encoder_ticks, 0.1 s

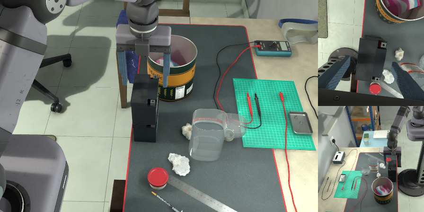R joints -61 39 83 0 58 153, 296 429 205, 0 0 -100, 100 -3 0, 98. Torso joints 837. Camera 350 -244 861, -2 66 -75, 100 3 1
1350,2492,2988,2045,2713,3790,98,837

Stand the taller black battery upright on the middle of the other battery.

1349,2465,2961,2045,2769,3791,98,837
